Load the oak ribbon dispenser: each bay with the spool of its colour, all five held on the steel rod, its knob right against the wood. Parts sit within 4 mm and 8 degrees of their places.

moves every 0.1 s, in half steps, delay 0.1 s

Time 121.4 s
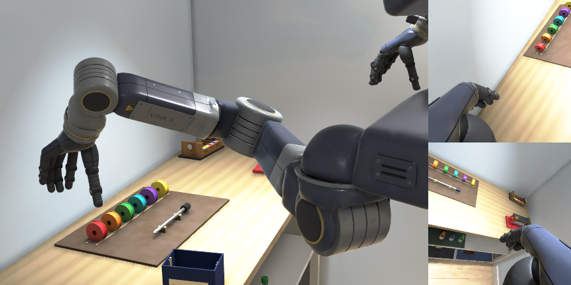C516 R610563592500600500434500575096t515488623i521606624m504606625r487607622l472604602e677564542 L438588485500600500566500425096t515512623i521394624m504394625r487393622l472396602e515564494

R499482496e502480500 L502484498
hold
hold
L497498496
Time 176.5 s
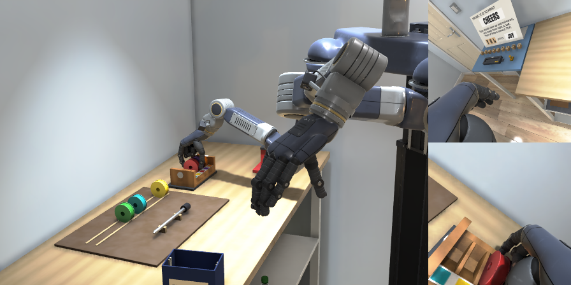C516 R477656718500600499409500541033t515513624i515577625m506545562r490542556l478542551e561635670 L528585461500600500592500538096t515512623i521394624m504394625r487393622l472396602e544559538

hold
hold
R502498500498500500500t501509499i501491499
Rt500501500i500499500
Rt500499500i500502500
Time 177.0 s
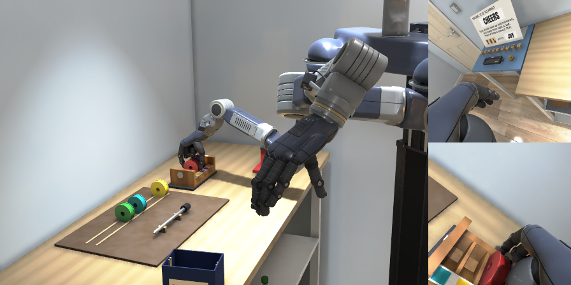C516 R477656718499600499409500541034t515513624i515577625m506545562r490542556l478542551e561635670 L528585461500600500592500538096t515512623i521394624m504394625r487393622l472396602e544559538

Rt500498500i500503500
Rt500497500i500504500
Rt500493500i500508500m500499503r500499502l500499502
Rt500491500i500511500m500499506r501497503l500499504
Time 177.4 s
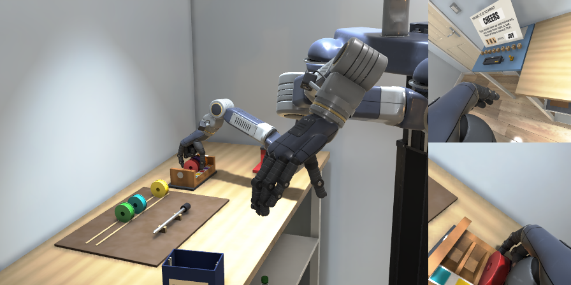C516 R477656718499600498409500541039t515509624i515581626m506545562r490542556l478542551e561635670 L528585461500600500592500538096t515512623i521394624m504394625r487393622l472396602e544559538

Rt500494500r500499506l500499503
Rm500500506r500499504l501498503
Rm500500506r500500503l501498503
R502486498r500500502l501499503
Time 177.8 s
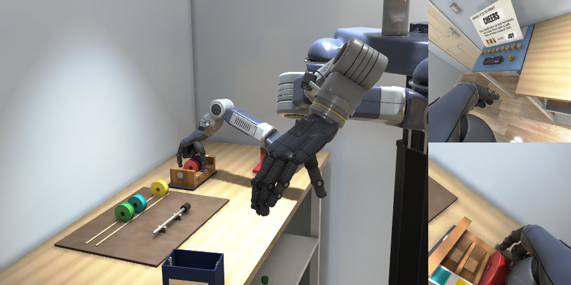C516 R477656718499600498409500541051t515502624i515591626m506544570r490540562l478539556e561635670 L528585461500600500592500538096t515512623i521394624m504394625r487393622l472396602e544559538

R502466498t500501500r500500502
R496444488m500500501r500500502l500500502e491488520
R488430471r500500502e483482521
R475438451r500500502e475486510
